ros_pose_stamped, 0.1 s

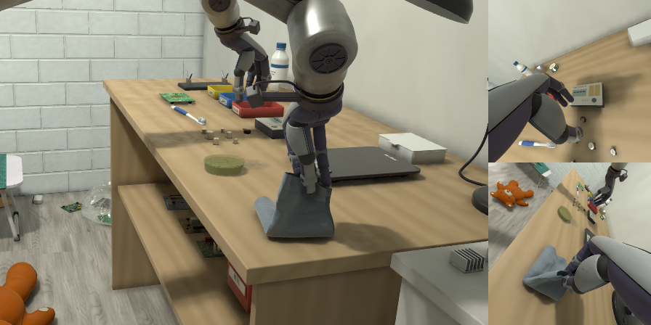R 654 -199 72, 18 -8 -98, 20 98 -4, 0, tips 16 41 137, 23 54 138, 5 53 138, -12 52 134. L 738 321 95, -1 -1 -100, -81 -59 2, 55, tips 17 -16 137, 26 -87 138, 6 -87 138, -15 -88 134. Camera 291 -954 368, 31 90 -31, 95 -31 6
right_pose: {position: {x: 0.6540, y: -0.1987, z: 0.0721}, orientation: {x: 0.098, y: 0.990, z: -0.032, w: 0.095}}
right_gripper: {position: 0.0000}
right_thumb: {thumb_x: 0.0161, thumb_y: 0.0405, thumb_z: 0.1373}
right_index: {index_x: 0.0226, index_y: 0.0542, index_z: 0.1378}
right_middle: {middle_x: 0.0055, middle_y: 0.0526, middle_z: 0.1381}
right_ring: {ring_x: -0.0119, ring_y: 0.0522, ring_z: 0.1337}
left_pose: {position: {x: 0.7384, y: 0.3210, z: 0.0948}, orientation: {x: 0.891, y: -0.455, z: -0.003, w: 0.010}}
left_gripper: {position: 0.0551}
left_thumb: {thumb_x: 0.0166, thumb_y: -0.0156, thumb_z: 0.1367}
left_index: {index_x: 0.0258, index_y: -0.0873, index_z: 0.1385}
left_middle: {middle_x: 0.0055, middle_y: -0.0871, middle_z: 0.1382}
left_ring: {ring_x: -0.0151, ring_y: -0.0876, ring_z: 0.1337}

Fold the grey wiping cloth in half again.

right_pose: {position: {x: 0.6562, y: -0.1797, z: 0.0594}, orientation: {x: 0.091, y: 0.986, z: -0.096, w: 0.100}}
right_thumb: {thumb_x: 0.0182, thumb_y: 0.0629, thumb_z: 0.1293}
right_index: {index_x: 0.0217, index_y: 0.0422, index_z: 0.1330}
right_middle: {middle_x: 0.0055, middle_y: 0.0463, middle_z: 0.1347}
right_ring: {ring_x: -0.0123, ring_y: 0.0521, ring_z: 0.1337}
left_pose: {position: {x: 0.7384, y: 0.3209, z: 0.0949}, orientation: {x: 0.890, y: -0.455, z: -0.003, w: 0.010}}
left_gripper: {position: 0.0549}
left_thumb: {thumb_x: 0.0165, thumb_y: -0.0157, thumb_z: 0.1368}
left_index: {index_x: 0.0259, index_y: -0.0871, index_z: 0.1384}
left_middle: {middle_x: 0.0055, middle_y: -0.0869, middle_z: 0.1382}
left_ring: {ring_x: -0.0153, ring_y: -0.0874, ring_z: 0.1337}
